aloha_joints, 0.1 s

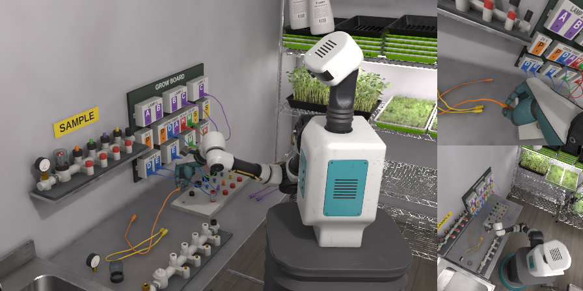R joints -1 38 126 11 -91 70, 426 -389 173, 20 15 -97, 65 -76 2, 0, tips 18 36 124, 18 57 125, 6 45 62, -10 43 56, -22 42 51. Torso joints 430. Base. Camera 272 1067 975, 1 -92 -40, -100 -1 0
[-0.020, 0.669, 2.203, 0.198, -1.582, 1.221, 0.00, 0.018, 0.036, 0.124, 0.018, 0.057, 0.125, 0.006, 0.045, 0.062, -0.010, 0.043, 0.056, -0.022, 0.042, 0.051, 0.430, 0.000, 0.000, 0.000]

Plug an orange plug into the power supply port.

[-0.014, 0.692, 2.219, 0.133, -1.614, 1.479, 0.00, 0.021, 0.057, 0.116, 0.020, 0.036, 0.116, 0.006, 0.045, 0.062, -0.010, 0.044, 0.056, -0.021, 0.041, 0.051, 0.430, 0.000, 0.000, 0.000]
